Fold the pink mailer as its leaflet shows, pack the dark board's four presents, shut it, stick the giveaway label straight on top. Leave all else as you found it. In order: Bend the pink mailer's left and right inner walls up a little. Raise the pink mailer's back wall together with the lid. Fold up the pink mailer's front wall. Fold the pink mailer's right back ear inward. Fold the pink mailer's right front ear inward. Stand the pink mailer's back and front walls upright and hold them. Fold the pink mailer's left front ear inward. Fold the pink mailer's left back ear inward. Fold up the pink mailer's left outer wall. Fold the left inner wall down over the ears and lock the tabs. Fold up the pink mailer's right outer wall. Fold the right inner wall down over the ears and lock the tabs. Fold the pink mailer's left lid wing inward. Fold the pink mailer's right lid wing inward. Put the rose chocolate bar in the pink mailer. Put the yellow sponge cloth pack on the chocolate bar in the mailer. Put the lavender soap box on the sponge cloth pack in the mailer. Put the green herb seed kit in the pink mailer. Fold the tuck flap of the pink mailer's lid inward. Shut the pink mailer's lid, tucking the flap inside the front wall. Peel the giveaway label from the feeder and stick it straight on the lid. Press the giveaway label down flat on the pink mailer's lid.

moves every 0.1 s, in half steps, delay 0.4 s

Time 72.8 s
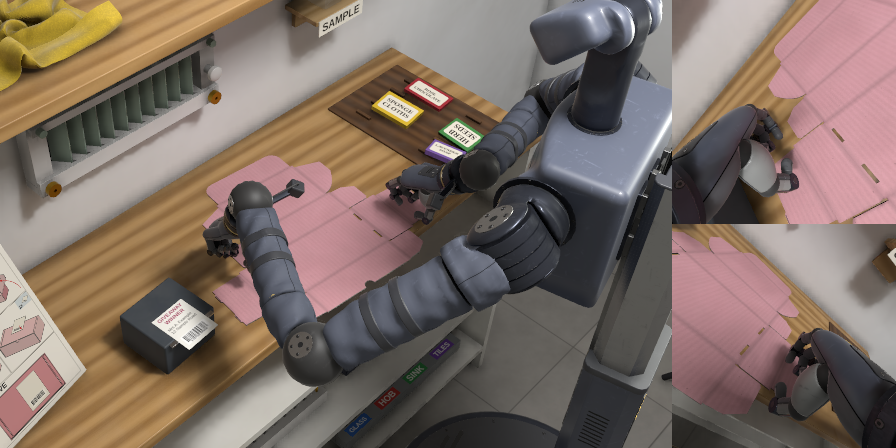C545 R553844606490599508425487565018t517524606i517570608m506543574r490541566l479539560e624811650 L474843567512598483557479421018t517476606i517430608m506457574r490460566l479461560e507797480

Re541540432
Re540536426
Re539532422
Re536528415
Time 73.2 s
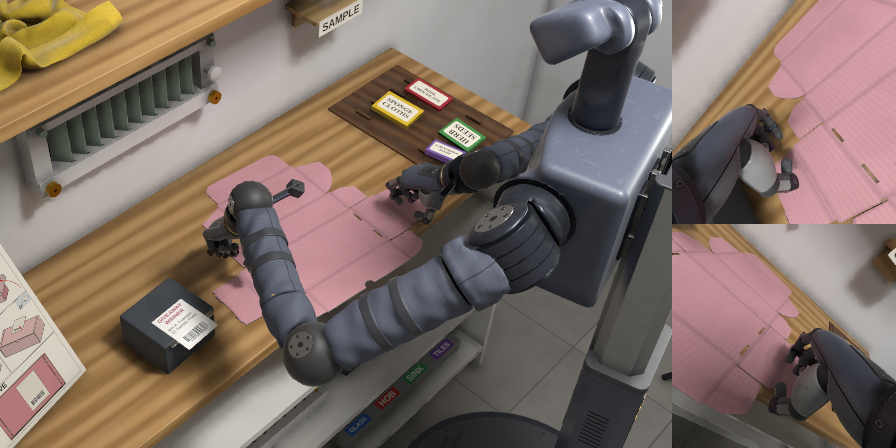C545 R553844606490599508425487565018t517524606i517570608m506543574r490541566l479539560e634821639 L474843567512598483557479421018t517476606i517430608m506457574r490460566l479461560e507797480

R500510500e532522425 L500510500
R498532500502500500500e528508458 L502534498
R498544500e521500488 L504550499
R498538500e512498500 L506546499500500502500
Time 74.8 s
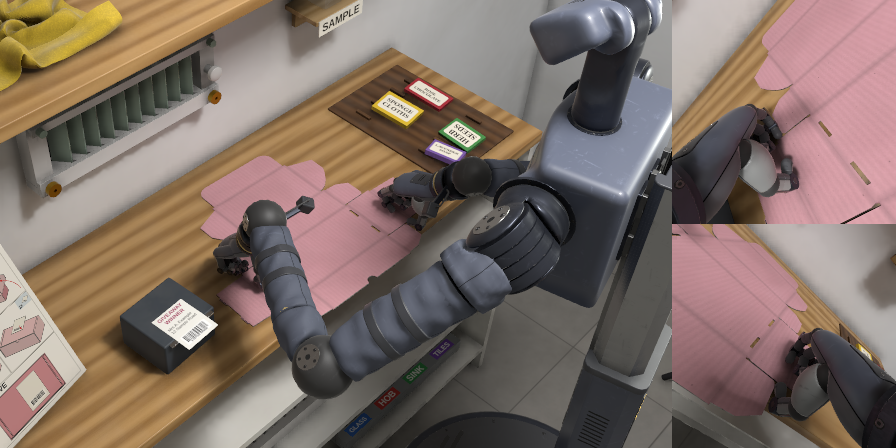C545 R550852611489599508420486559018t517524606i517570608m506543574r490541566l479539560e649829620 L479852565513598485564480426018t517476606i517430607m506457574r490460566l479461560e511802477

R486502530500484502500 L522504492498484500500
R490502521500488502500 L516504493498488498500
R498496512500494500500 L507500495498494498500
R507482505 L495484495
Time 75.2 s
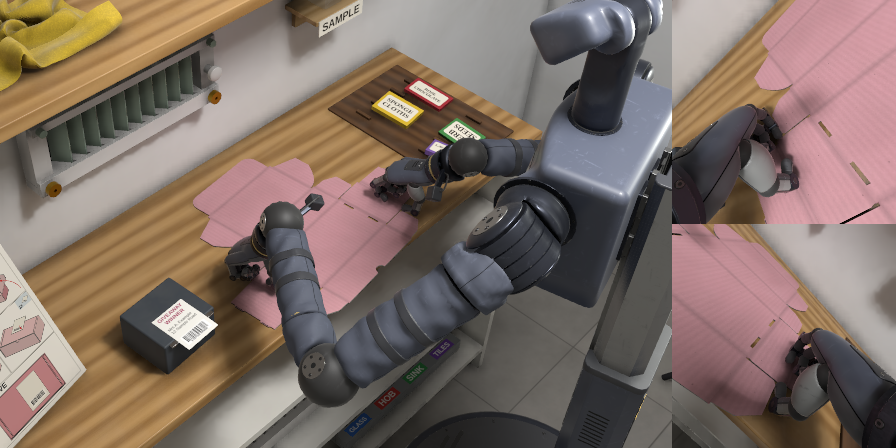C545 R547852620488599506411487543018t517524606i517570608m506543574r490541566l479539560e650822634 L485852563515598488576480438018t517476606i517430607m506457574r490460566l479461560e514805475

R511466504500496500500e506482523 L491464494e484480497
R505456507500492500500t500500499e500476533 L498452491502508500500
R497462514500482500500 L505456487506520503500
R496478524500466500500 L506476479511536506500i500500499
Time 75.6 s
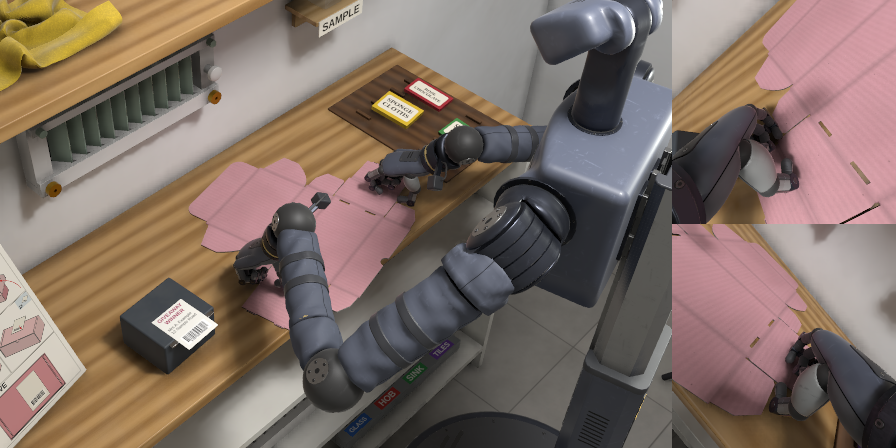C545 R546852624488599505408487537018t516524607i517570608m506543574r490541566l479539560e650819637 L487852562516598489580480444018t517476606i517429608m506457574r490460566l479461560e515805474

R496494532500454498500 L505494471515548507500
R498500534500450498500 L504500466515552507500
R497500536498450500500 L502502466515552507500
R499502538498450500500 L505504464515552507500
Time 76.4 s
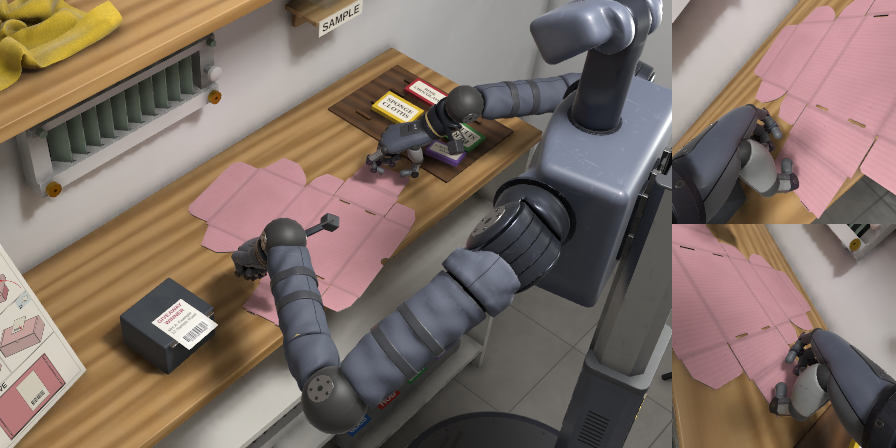C545 R546844633488599500401488491018t516524606i517570608m506543574r490541566l479539560e653796659 L487843553506600497546495411018t517476606i517430607m506457574r490460566l479461560e516793454

R496500530498456500500 L502502470513546505500
R497500514498476502500 L501500484507526503500
R500500502500492500500
hold
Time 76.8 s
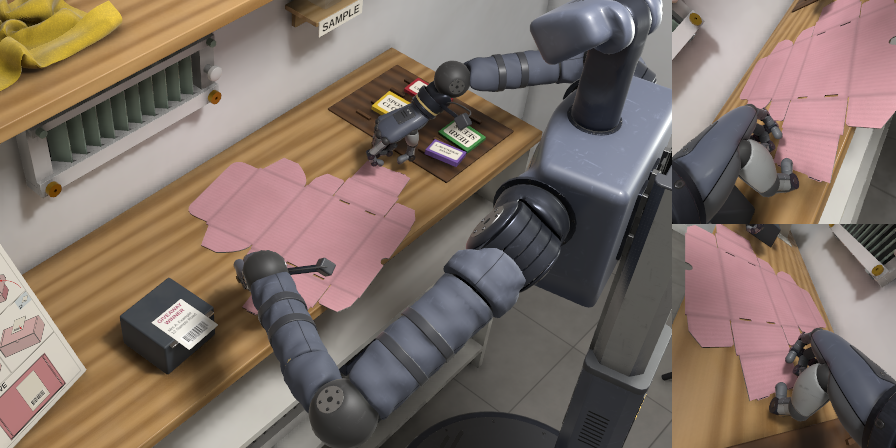C545 R545844641489599496409488460018t516524606i517570608m506543574r490541566l479539560e650790664 L487844547501600506513506401018t517476606i517430607m506457574r490460566l479461560e518787447

hold
hold
R498520498 L497520504500500498500
R499536496 L497538506
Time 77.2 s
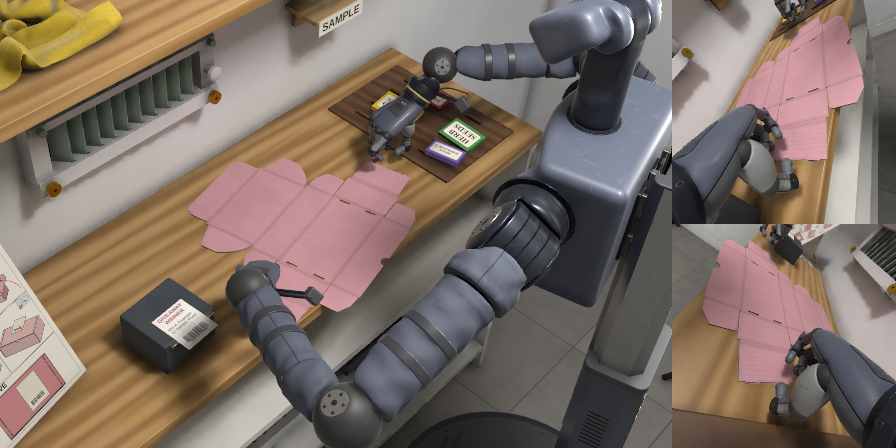C545 R545844645490599493419488443018t516524606i517570608m506543574r490541566l479539560e646790664 L487844543500599512492512401018t517476606i517430607m506457574r490460566l479461560e519786445

R499540496 L497542506
R498532498500502502500 L497532504500502500500
R499526496 L500526502
R501520496500500500500 L502520500
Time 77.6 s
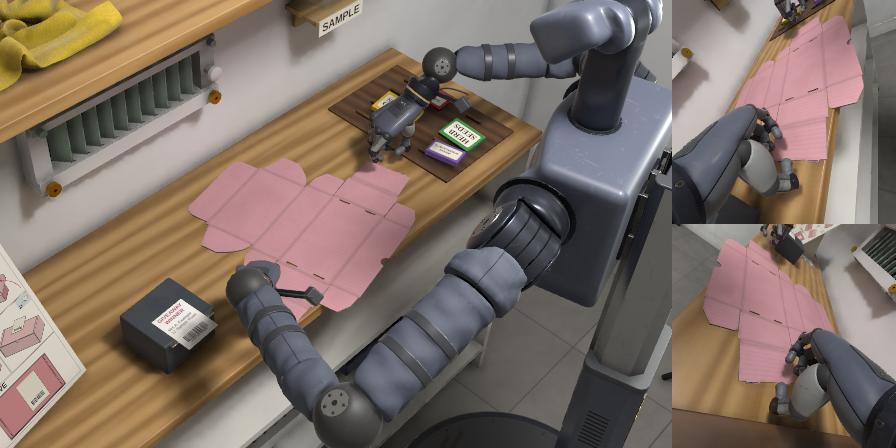C545 R545845645490599493419488443018t516524606i517570608m506543574r490541566l479539560e646791664 L487845543501599512492512401018t517476606i517430607m506457574r490460566l479461560e519787445

R500512498 L502512500t500500501
Rt501499501
Rt502499502 L500510502
Lt502501502
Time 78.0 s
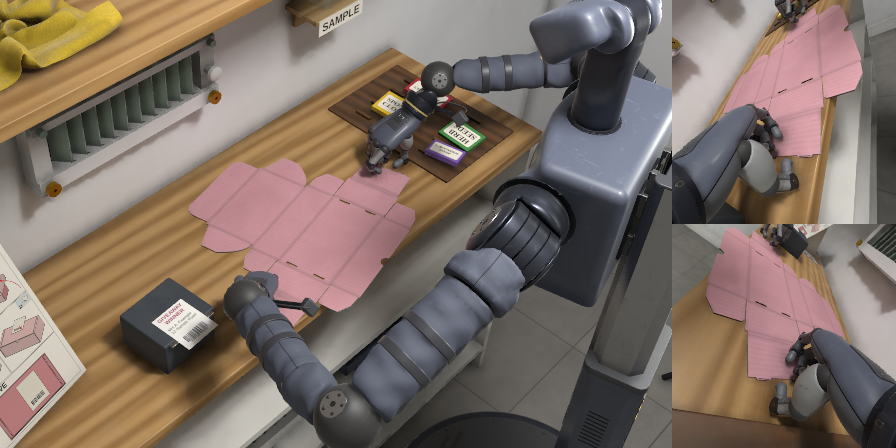C545 R545853644490599493419488443018t516524606i517570608m506543574r490541566l479539560e645794662 L487853544501599512491512401018t517476606i517430607m506457574r490460566l479461560e519791448

hold
R495508493t502498503 L503506507t502501503
R494504489 L506504511
R492504486 L508504514502500498500t502501503
R494504487t502499502 L508504512
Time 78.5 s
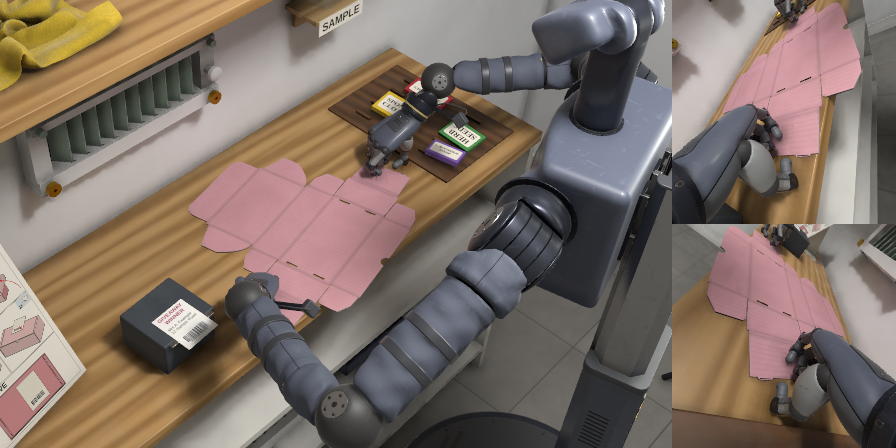C545 R545853644490599494419488443017t516525605i517570607m506543574r490541566l479539560e645794662 L487853544501599512491512401018t516476605i517430607m506457574r490460566l479461560e519791448

R496500491 L507500507
R497494493498500502500t503500501 L507494507t502499501
R498482491495500505500t503501500 L505482507506500499500t503498500
R498470489492500509500t503503499 L507470507513500498500t503496498
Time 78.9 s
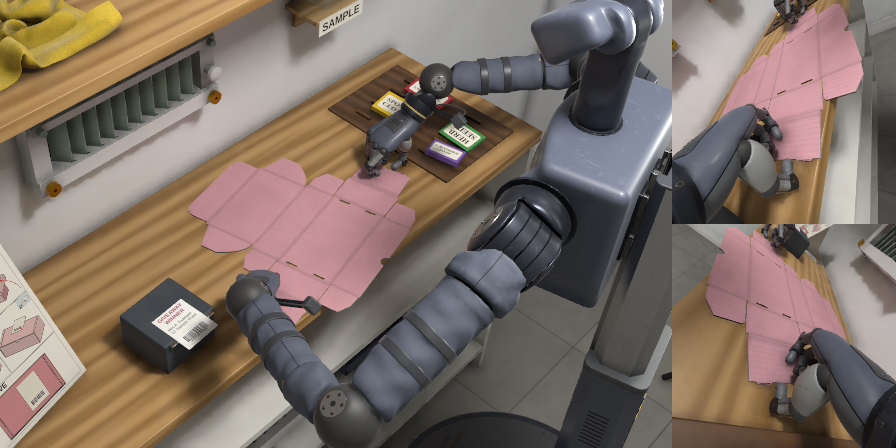C545 R544852642490599494419488443019t516523607i517570608m506543574r490541566l479539560e644794662 L487852546501599512491512401020t516478607i517430607m506457574r490460566l479461560e519791449

R496466487492500511500t502504498 L509468508513500498500
R495470485492500509500t502506497 L510472512511500498500t503493497
R491476484492500509500t503507496 L511476516513500498500t503492497
R491478482490500512500t503508497 L511478518517498497500t503492497
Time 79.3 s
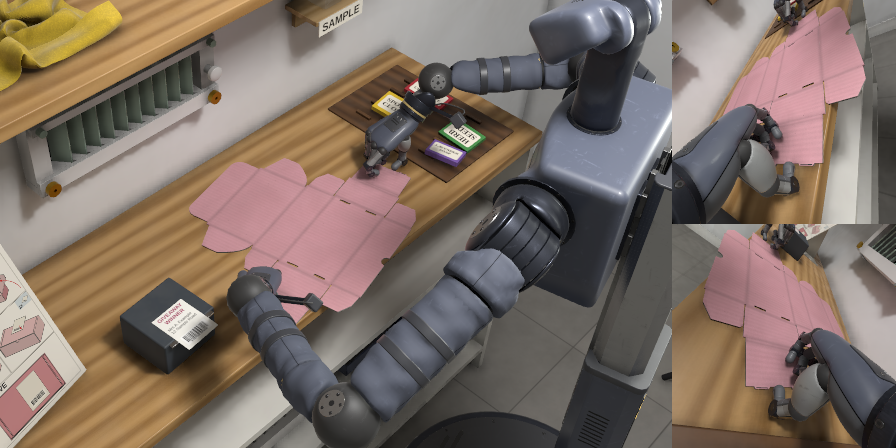C545 R543851642489599493419487443022t517520609i517570608m506543574r490541566l479539560e645794662 L488851546501599513491513401023t516481609i517430607m506457574r490460566l479461560e519791448

R490480480487500516500t503508497 L513480519519500497500t503491497
R490484480487500516500t503508498 L514482521521500498500t503491497
R490486480485500517500t503508498 L512484521523500496500t503491498
R492486486485500517500 L508486514523500496500
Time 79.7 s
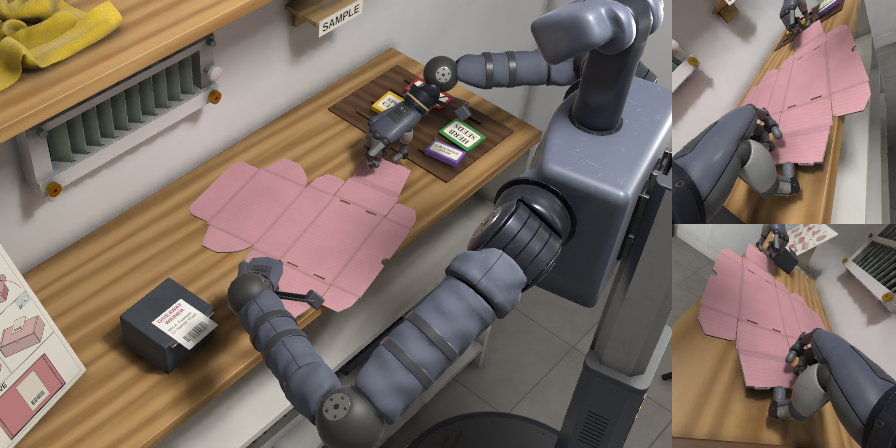C545 R542844640482598488420479444022t516519608i517570608m506543574r490541566l479539560e647793663 L489844548502598521491521403023t516481608i517430607m506457574r490460566l479461560e520790446

R509488518495502507500 L489488482508498500500
R521488549506504491500t500500502 L476488455490496500500t500500502e496462477
R500490545509514483500t498496503 L497486471486486499500t498505502
R463494522507526483500t498495502 L531488508492472500500t498506502
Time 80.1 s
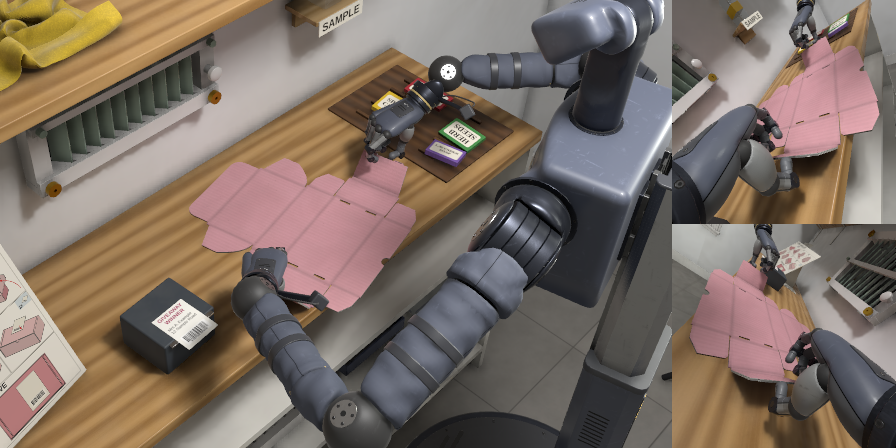C545 R541839637471594480424465446016t518525604i517570608m506543574r490541566l479539560e649794661 L491839551503594535491535407016t518474604i517430607m506457574r490460566l479461560e522791444

R442496507505532483500t498496501 L550488528496468499500
R442494505505532485500 L549484530500470500500
R448496505505530487500 L546486527500472500500
R452496505505528487500 L544488526500472500500
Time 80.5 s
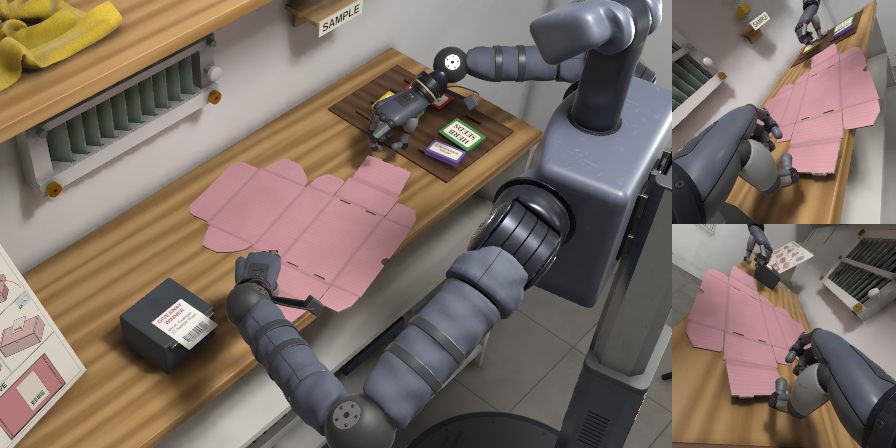C545 R541837644474595483418469451015t518527606i517570608m506543574r490541566l479539560e649791663 L490837547501594533499533406015t518473605i517430607m506457574r490460566l479461560e523784439

R444496508505532485500 L549490532498468500500
R431496510506540481500 L558490537496462499500
R419498507506546479500 L565496545498460500500
R411502506506550481500 L568506549498462500500
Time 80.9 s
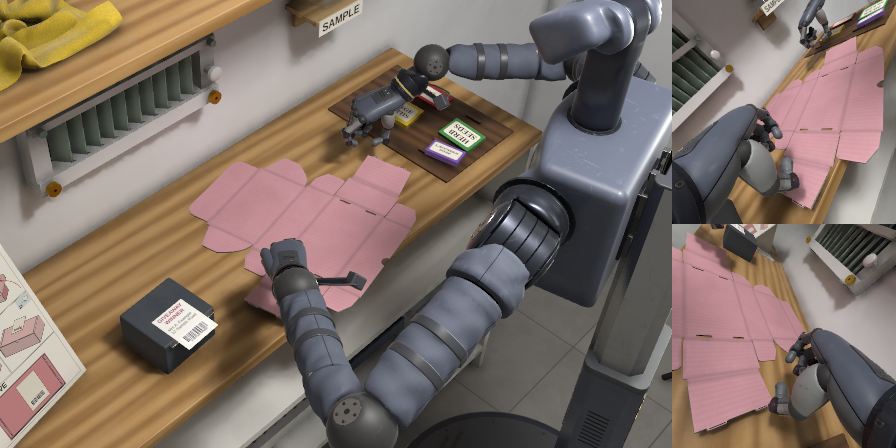C545 R531837645481598490408479468018t517524606i517570608m506543574r490541566l479539560e640793664 L499834552495595532517532407018t517476606i517430607m506457574r490460566l479461560e524783438

R406512501503552482500e381512462 L572514552498468500500
R403524494502552488500 L576518553496470499500
R403534488501552492500 L578522553496472497500
R401542484499552494500 L577522555496472497500
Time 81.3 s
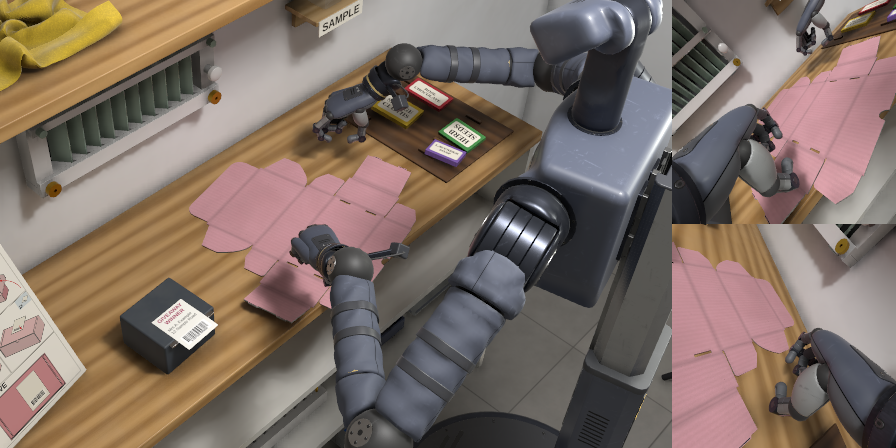C545 R515836647495600498400495499018t517524606i517570608m506543574r490541566l479539560e617798660 L513833561487595528543531415018t517476606i517430607m506457574r490460566l479461560e535809449

R417536487499544496500 L575522555496472499500
R455520492500524498500 L575522555496472499500
L565518545498478500500
L538508525498488500500
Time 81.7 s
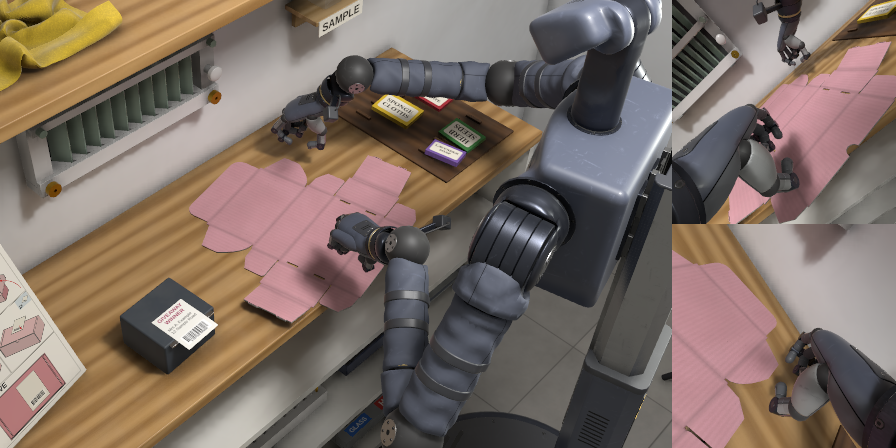C545 R494841646503600498407504536018t517524606i517570608m506543574r490541566l479539560e592800647 L529837572483596522561528426018t517476606i517430607m506457574r490460566l479461560e552828470

L511502508
L498500500500500500500
hold
hold
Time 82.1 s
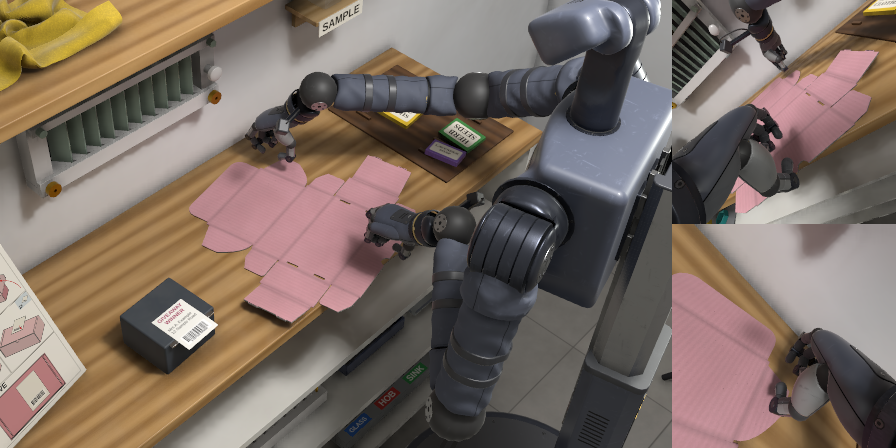C545 R485845645505600497414505550018t517524606i517570608m506543574r490541566l479539560e585799642 L542841581481597518573526437018t517476606i517430607m506457574r490460566l479461560e567834483

R502500500 Lt501500501i500499501
Lt521489504i499485507m499500511r500501504
Lt541470498i501464509m498480541r499496528l500501509
Lt547451485i504443498m497430548r494459553l494484536
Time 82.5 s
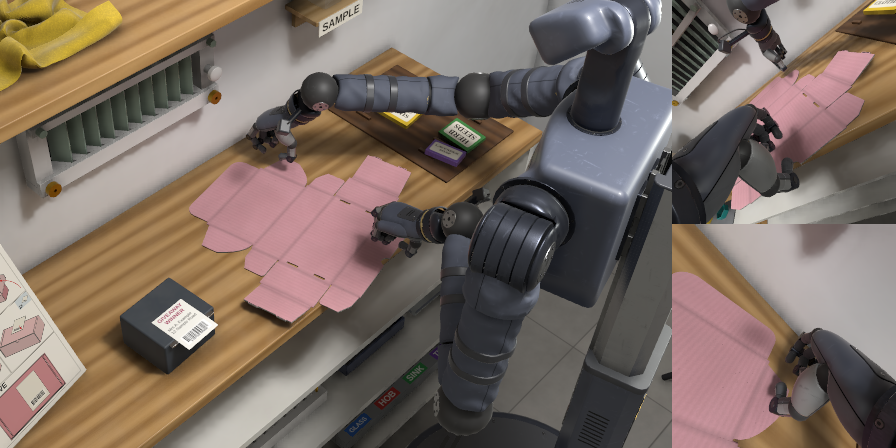C545 R486845645504600498414505550018t517524606i517570608m506543574r490541566l479539560e586799642 L544841582481597517574526438018t517476606i517430607m506457574r490460566l479461560e568835485

Lt528442471i509448487m499397518r492407534l484444541
L500500500t499446467i509465481m500416490r492402502l479421517
Li506485488m501459480r499441483l486437493
Lt488484490i503493493m500488490r501482488l495471485
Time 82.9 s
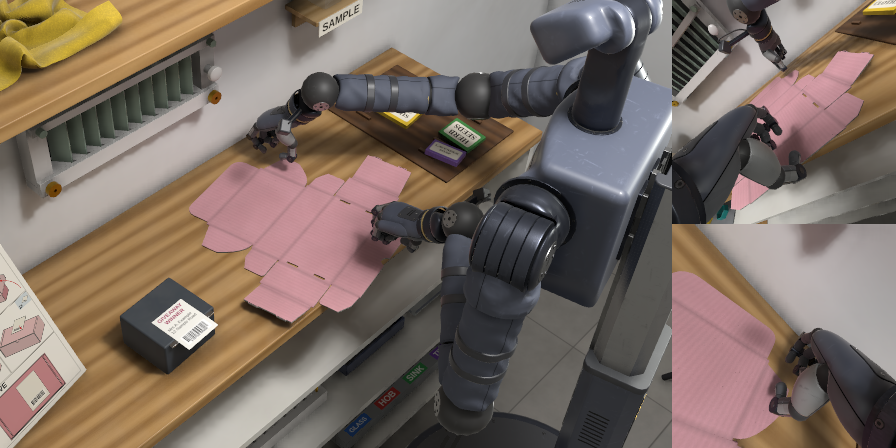C545 R486845645504600497414505550018t517524606i517570608m506543574r490541566l479539560e586799642 L544841582481597517574526438016t538466610i516413615m505456590r490461574l479462562e568835485

Lt494495498m500494495r501493493l501491493
R500504500 L504510499498500498500t497499500m500495496l501494494
R502514500 L512534500493500493500t498500501m500497497l501495495
R502522500 L520556500488500488500t499500500
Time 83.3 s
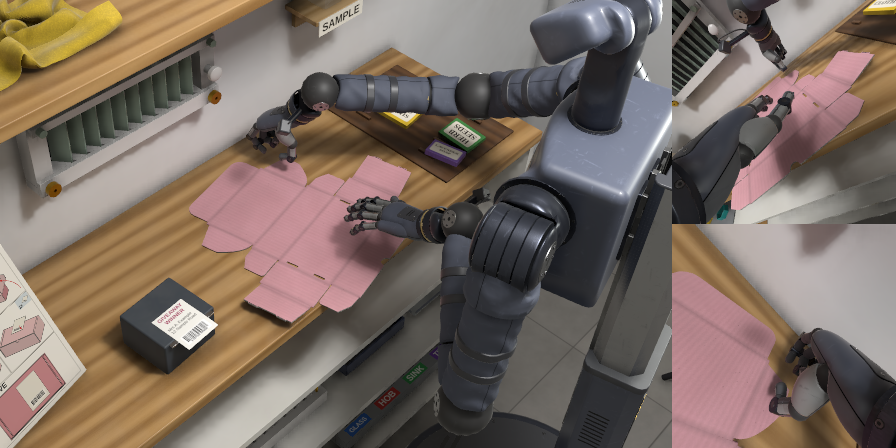C545 R486845645504600497414505550018t517524606i517570608m506543574r490541566l479539560e586799642 L544841582481597517574526438029t562401576i526359600m504354609r482362605l460389596e568835485

R502524500 L522564500486500485500e508500501
R500520500 L520560500488500486500e502500498
R500512498 L510554500
L502550498
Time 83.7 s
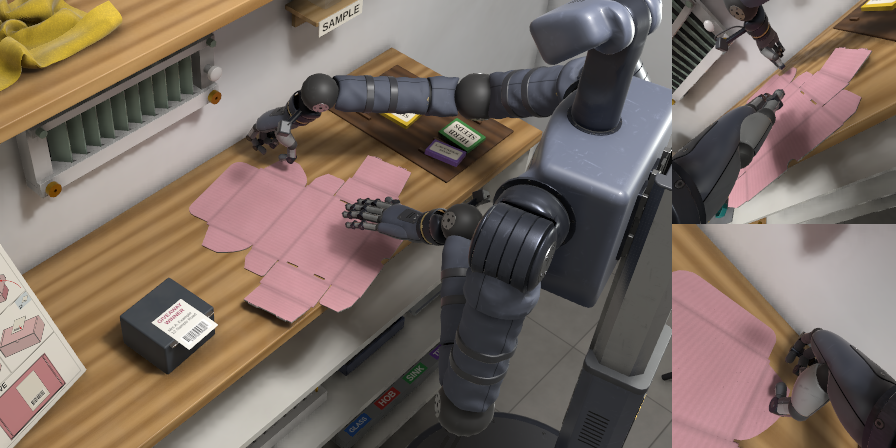C545 R486847645504600497414505550018t517524606i517570608m506543574r490541566l479539560e586800641 L545846582484598513575521437030t555396575i527356597m504347603r483356598l460378586e570835485

L500550498
L500550498
L500540498i500503503m501504505r500502503
L498532498i500505506m501505507r500503504
